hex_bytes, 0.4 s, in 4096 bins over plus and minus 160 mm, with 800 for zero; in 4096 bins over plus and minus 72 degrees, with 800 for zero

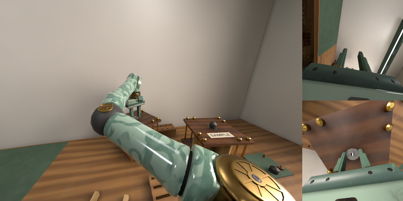R -93 276 543, 0 100 0, -74 0 -67, 36. L -570 237 -313, -35 0 94, 0 -100 0, 34. Base. Head -60 18. Camera 1244, 0 30 95, 100 0 0

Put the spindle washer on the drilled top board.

7FF800824800800800821800800800800800800B10800800800800800
